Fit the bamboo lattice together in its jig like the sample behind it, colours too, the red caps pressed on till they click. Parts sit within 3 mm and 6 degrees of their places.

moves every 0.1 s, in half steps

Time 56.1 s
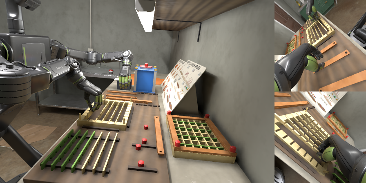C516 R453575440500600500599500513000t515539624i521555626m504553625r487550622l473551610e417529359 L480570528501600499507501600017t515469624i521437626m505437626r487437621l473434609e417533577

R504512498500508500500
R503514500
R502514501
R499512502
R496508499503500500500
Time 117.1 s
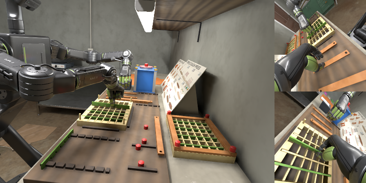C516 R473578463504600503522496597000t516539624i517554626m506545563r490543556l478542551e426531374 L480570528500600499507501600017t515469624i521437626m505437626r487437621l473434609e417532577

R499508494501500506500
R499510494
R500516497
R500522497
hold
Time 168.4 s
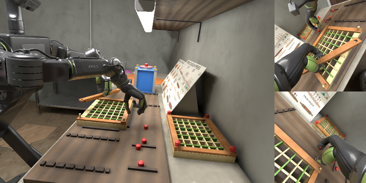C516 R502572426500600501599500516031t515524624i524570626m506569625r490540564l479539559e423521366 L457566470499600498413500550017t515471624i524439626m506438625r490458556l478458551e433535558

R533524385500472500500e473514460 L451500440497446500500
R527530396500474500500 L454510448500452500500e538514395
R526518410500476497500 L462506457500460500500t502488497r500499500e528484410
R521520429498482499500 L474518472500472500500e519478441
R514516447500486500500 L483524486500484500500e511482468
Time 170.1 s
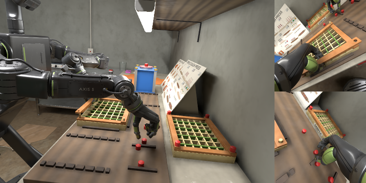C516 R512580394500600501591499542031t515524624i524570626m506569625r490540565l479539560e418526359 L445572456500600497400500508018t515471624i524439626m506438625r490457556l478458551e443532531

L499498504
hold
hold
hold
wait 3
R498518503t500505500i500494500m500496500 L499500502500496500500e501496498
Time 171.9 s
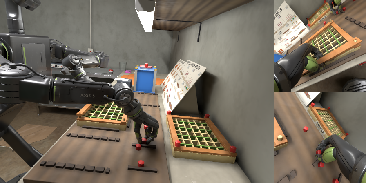C516 R512586395500600501591499542011t515532624i524557626m506560625r490540565l478539558e419529361 L446575456500600497400500505017t516471624i524439626m506438625r490457556l478458551e444530531

R496484502i499495498m500498498l501501497
R499470502m500496499r500500497l501501497
R499464502r500500497
R498474503r500500497l500500498
R498490503t502509497r500500497l500500498
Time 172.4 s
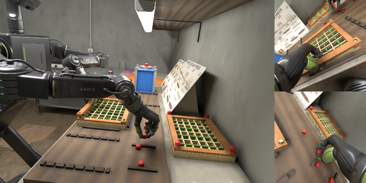C516 R512580395500600501591499542011t515533624i524557625m507560625r490540560l479540554e418526360 L446575456500600497400500505017t516471624i524439626m506438625r490457556l478458551e444530531

R499496502500498500500i498494498l500500498
Rt502510497m499496498r500501497l500501498
Rl500501498
R496498502
Rr499501499l500501499 L498502503
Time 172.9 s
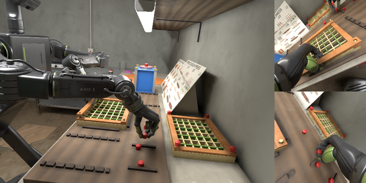C516 R512580395500600501590499543010t515533624i524558626m506560625r490541557l478541551e418526360 L446575456500600497400500505017t516471624i524439626m506438625r490457556l478458551e444530531

Ri499493498 L498508503
Rt502511497r499502499 L499508502
Rm500496498 L499506502
hold
hold
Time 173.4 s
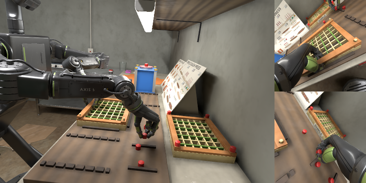C516 R512580395500600501590499543010t515534624i524557626m506559624r490543556l478542551e418526360 L446577456500600497400500505017t516471624i524439626m506438625r490457556l478458551e443531531

hold
R476492511500492500500 L499502502t501494499i500503499m500503499
R451486520500480500500 L499506502t501500500i500501500m500501500
R426480528500470500500 L496504502t500502500i500498500m500498500
R406476538500462500500 Lt500504500i500496500m500496500
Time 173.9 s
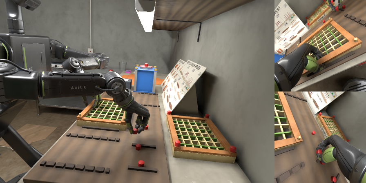C516 R500577399500600501582499558010t515534624i524557626m506559624r490543556l478542551e413526354 L446578456500600497400500505021t515473624i524437626m506437626r490457556l478458551e443532531

R392472542500456500500 L499482502t500507500i500489500m500491500r500501502l500501501
R387470545500452500500 L501466506t500505500i500491500r500500504l501503503
R386472547500450500500e458492466 L505466519t500501500i499495499m500496500r500501504l500501504
R383476547500450503500e461492472 L514474540l500501503
R383476547500450503500e469490478 L524480563i500501500r500503504l500499504
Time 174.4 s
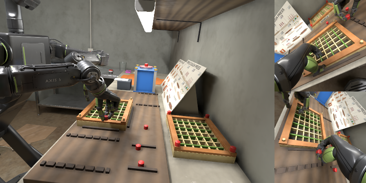C516 R469571411501600501548499588010t515534624i524557626m506559624r490543556l478542551e400525343 L448571462500600497400500505034t515477624i523429625m506429626r490458561l478460555e443528536

R384478548499450502500 L532486582503502500500r500502504l501501504
R391482543500454500500 L536488596r500501505l501501504e460482601
R403486538502460501500 L538486600r500500502e448478607
R425500530500468503500 L538492600r500500501
R446510523500476503500 L538500600
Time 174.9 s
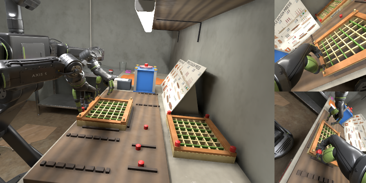C516 R444569421501600500513500599010t515534624i524557626m506559624r490543556l478542551e394524339 L458569488500600498400500506033t515477624i524429626m506429626r490460565l479461559e431524564

R469512513502486501500 L536504593502502501500
R485508506 L532502582
L526502564
L518502548501500498500
L510500529
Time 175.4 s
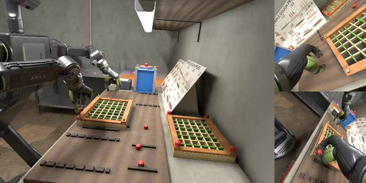C516 R441570422500600501509499600010t515534624i524557626m506559624r490543556l478542551e394525339 L466570506500600499400500507033t515477624i524429626m506429626r490460566l479461559e415523580

L503498512
L499498504
Rt501510497i498493497m500496499
L498498499
hold
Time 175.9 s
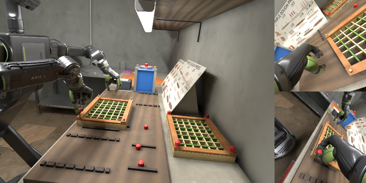C516 R441570422500600501509499600010t515534624i524557625m506560625r490543556l478542551e394525339 L466570507500600499400500507033t515477624i524429626m506429626r490460566l479461559e414523581

hold
hold
hold
R498500499 L498498499
hold
L498498499
R498498499
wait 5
R499500502
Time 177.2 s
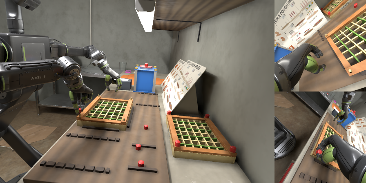C516 R441571422500600501509499600010t515534624i524557625m506560625r490543556l478542551e394525339 L466570507500600499400500507033t515477624i524429626m506429626r490460566l479461559e414523581

R499504504
R501506506
R502506504
R500508500
R498508499
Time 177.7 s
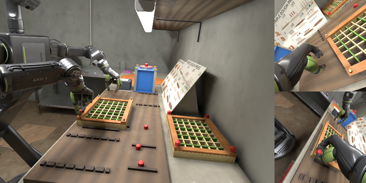C516 R442573422500600501509499600010t514534624i524557625m506560625r490543556l478542551e394526339 L466570507500600499400500507033t515477624i524429626m506429626r490460566l479461559e414523581

R497504500
hold
R497498500
hold
hold
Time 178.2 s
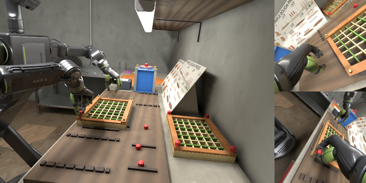C516 R442573422500600501510499600010t514533624i524557625m506560625r490543556l478542551e394526339 L466570507500600499400500507033t515477624i524429626m506429626r490460566l479461559e414523581

R497500500t501505499i499497499m500498499
R497502500t501500500i500500501m500499500
R497504500t500498500i500502500m500502500
Rt500496500i500504500m500504500
Rt500492500i500511499m500509500r500499502l500499501
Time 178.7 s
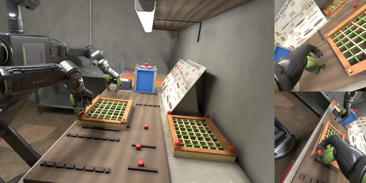C516 R442574422500600501510499600015t514530624i524559626m506562625r490543556l478542551e394526339 L466570507500600499400500507033t515477624i524429626m506429626r490460566l479461559e414523581

R499494502t501492500i500511500m500509500r501497503l501498505
R500476500t501496500i500507500m500505500r500498506l500499503
R501462498i500502500r500499504l501498504
R514466488500512500500l501498503
R532480479500528500500r500500502l501499503
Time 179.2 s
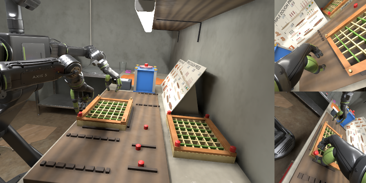C516 R443569421500600501513499599030t515524624i524569625m506570625r490540562l479539556e394525339 L466570507500600499400500507033t515477624i524429626m506429626r490460566l479461559e414523581

R553492468500546500500r500500502
R568500460500558500500r500500502l500500502
R579508453500566500500r500500502
R584512449498570499500r500500502e504490501
R585512448498572499500 Le501496498
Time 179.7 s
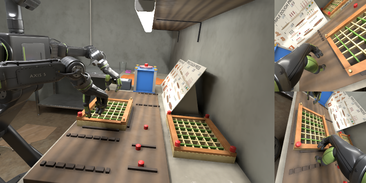C516 R463570410500600501563500578030t515524624i524569625m506570625r490540565l479539559e393523338 L466570507500600499400500507033t515477624i524429626m506429626r490460566l479461559e414523581

R584512449498572499500r500500501
R584516449500572500500
R584520449500572500500
R586520451498572499500
R584520449498572499500
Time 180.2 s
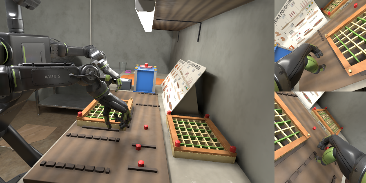C516 R484574397499600501596501527030t515524624i524569625m506570625r490540566l479539559e402524344 L466570507500600499400500507033t515477624i524429626m506429626r490460566l479461559e414522581

R577520454498568499500
R568518460498560499500
R555514467498548499500
R540510476498534499500
R523506487498520499500
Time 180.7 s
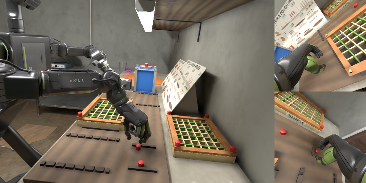C516 R504579386500600502595501470030t515524624i524569625m506569625r490540566l479539559e413527354 L467570507500600499400500507033t515477624i524429626m506429626r490460566l479461559e414522581

R509502495498510499500
R502500497498504499500
hold
hold
hold
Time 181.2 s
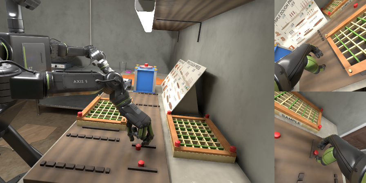C516 R506580385500600501594500466030t515524624i524569625m506569625r490540566l479539559e414527355 L466570507500600499400500507033t515477624i524429626m506429626r490460566l479461559e414522581

R499518502t500504500i500495500m500496500
R500536503
R502530501t500504500i500495500m500495500
R500510500t500504500i500495500m500495500
Rt500504500i500495500m500495500
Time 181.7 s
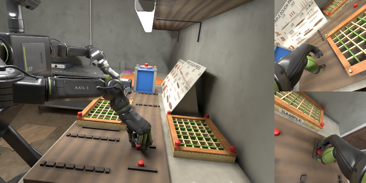C516 R507586385500600501594500466020t515529624i524563625m506564625r490540566l479539559e415530356 L467570507500600499400500507033t515477624i524429626m506429626r490460566l479461559e414522581

R497498500i500495500m500495500
R497500500t500504500i500495500m500495500
Rt500499500i500495500m500495500
Rt500501500i500499500m500499500
Rt501506499i499498499m500499499r500500499
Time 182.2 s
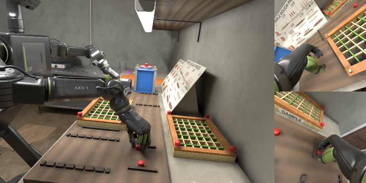C516 R507586385500600501594500466013t515530625i524558626m506559626r490540566l479539559e415530356 L466570507500600499400500507033t515477624i524429626m506429626r490460566l479461559e414522581

R499494502t501511497i499496498m500498498r500500497l501501498
R499484502t501513497i499495498m500496498
R499470502t501507498i499496498m500497498r500500497l501501497e506480499
R498464499r500500497
R497476498l500500498
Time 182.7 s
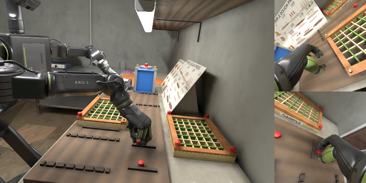C516 R507580385501600501594500466011t515533624i523558625m506559625r490540561l479540556e415527356 L466570507500600499400500507033t515477624i524429626m506429626r490460566l479461559e414523581

Rr500500497l500500498
R498498499
Rm500497499r500501497l500501498
R498496503
R489488517500496500500
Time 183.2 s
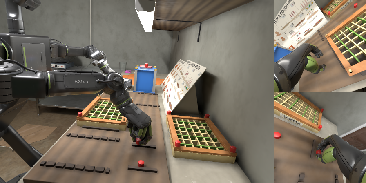C516 R506580386500600501594500466011t515533624i523558625m506559625r490541558l478541553e415527356 L466570507500600499400500507033t515477624i524429626m506429626r490460566l479461559e414523581

R481478533500492500500r500501499l500501498
R473468550500490500500
R468462566500486500500
R463456578500484500500r499501499
R461458581500482500500
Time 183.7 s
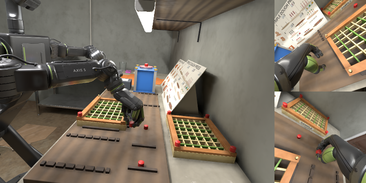C516 R499572401501600501597500477011t515533624i523558625m506559625r490542557l478542551e415524355 L466570507500600499400500507033t515477624i524429626m506429626r490460566l479461559e414523581

R460472578500482500500e513486513
R464488571502484501500
R471502556502486501500
R478512541500490500500
R487512523
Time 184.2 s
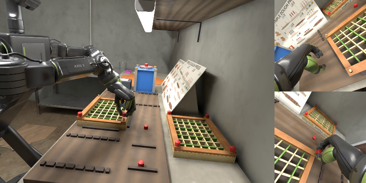C516 R491570419501600501600499491011t515533624i523558625m506559625r490542556l478542551e418523358 L466570507500600499400500507033t515477624i524429626m506429626r490460566l479461559e414523581

R493506509
hold
hold
R498498499
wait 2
R498502499
R500506497
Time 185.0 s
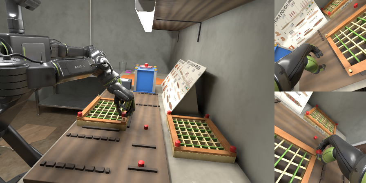C516 R490571419500600501600500491011t515533624i523558625m506559625r490542556l478542551e418524359 L466570507500600499400500507033t515477624i524429626m506429626r490460566l479461559e414523581

R501506496
R501506496
R500508497
R498508499
hold
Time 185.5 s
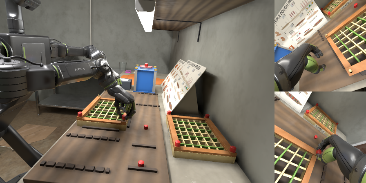C516 R491574418500600501600500491011t515533624i523558625m506559625r490542556l478542551e418525359 L466570507500600499400500507033t515477624i524429626m506429626r490460566l479461559e414523581

hold
R497498500500498500500
hold
hold
R497500500t500505499i500497500m500498500
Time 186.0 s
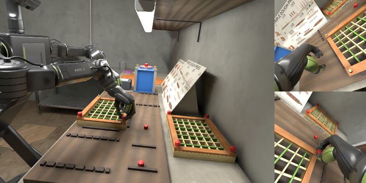C516 R491574419500600501600500491011t515533624i523558625m506559625r490542556l478542551e418525359 L466570507500600499400500507033t515477624i524429626m506429626r490460566l479461559e414523581

R497502500t500502500i500499500m500499500
R498502499t500499500i500501500m500501500
R500502500t501497500i500503500m500503500
Rt501495500i500505500m500505500
R497494500t501492500i500510500m500509500r500500502l500498504
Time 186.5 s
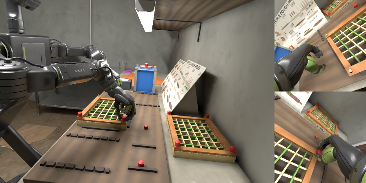C516 R491575419500600501600500491018t515529624i524561626m506562625r490542556l478542551e418526359 L466570507500600499400500507033t515477624i524429626m506429626r490460566l479461559e414523581

R497476500t500495500i500508500r500498506l500499503
R501460498r500500505l501498506
R517464501500494500500r500500502l501499504
R538478507500488500500r500500502l501499504
R564490513500480500500r500500502e525488533
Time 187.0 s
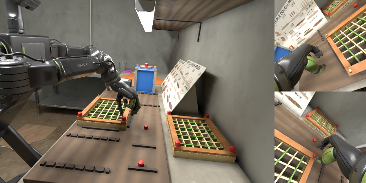C516 R495568419500600500600500496030t515524624i524569626m506569625r490541562l479539558e420523361 L466570507500600499400500507033t515477624i524429626m506429626r490460566l479461559e414523581

R580502515500474500500
R574524513500476500500r500500502l500500501
R559546509501482498500
R540550504501486498500
R526542503500490497500r500499501
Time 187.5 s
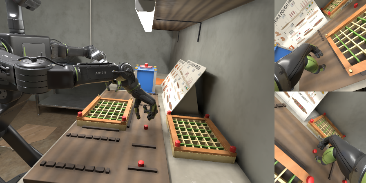C516 R513576423499600501599501516030t515524624i524569626m506569625r490541565l478539559e427526372 L467570507500600499400500507033t515477624i524429626m506429626r490460566l479461559e414523581

R512526502
R504512501
hold
R498500499
hold
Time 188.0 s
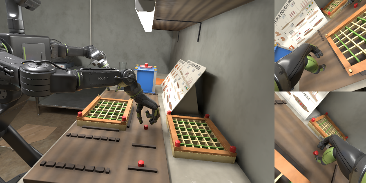C516 R515580423500600500599500517030t515524624i524569626m506569625r490540566l478539559e427528375 L466570507500600499400500507033t515477624i524429626m506429626r490460566l479461559e414523581

hold
hold
R496518499500498500500t500505500i500494500m500495500
R496536499
R498528499t500505500i500494500m500495500
R498510499t500504500i500494500m500495500
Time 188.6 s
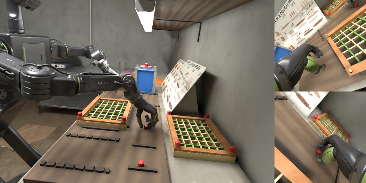C516 R515585423500600500598500518020t515529624i524563626m506565625r490540566l478539559e427531375 L466570507500600499400500507033t515477624i524429626m506429626r490460566l479461559e414523581

R497502500t500504500i500494500m500495500
Rt500504500i500494500m500495500
Rt500504500i500494500m500495500
Rt500502499i499498499m500499499
R498500499t500506498i499497498m500498498r500500499l501500499
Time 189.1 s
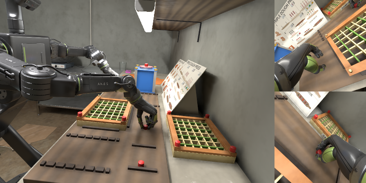C516 R515586423500600500598500518012t515531625i524557626m506559626r490540566l478539559e427531375 L466570507500600499400500507033t515477624i524429626m506429626r490460566l479461559e414523581

Rt501511497i499496498m500496498r500500497l501500497
R498492499t501512496i499495498m500495498
R497484498r500500497l501500497
R498470499t501511497i499494498m500494498r500500497l501501497
R498464499
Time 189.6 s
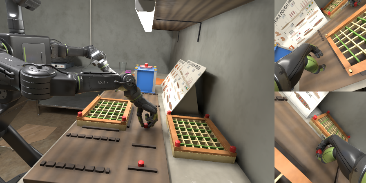C516 R515583423500600500598500518010t515533624i524557625m506560625r490540561l479539555e427530375 L466570507500600499400500507033t515477624i524429626m506429626r490460566l479461559e414523581

R497474500r500501497l500500498
Rl500500498
hold
Rr500501498l500501498
R496498502 L499496502
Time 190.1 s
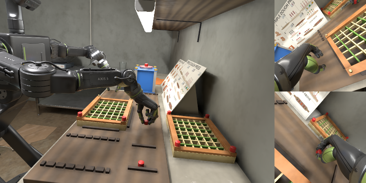C516 R515580424500600500598500518010t515533624i524557625m506559625r490542558l479540552e427529375 L466570507500600499400500507033t515477624i524429626m506429626r490460566l479461559e414523581

R491494518e505490507 L499494514
R486488540r500501498l500501499 L500494528
R479478565500498500500 L501494544
R471476584500496500500 L502496555
R469472596500496500500 L501500550
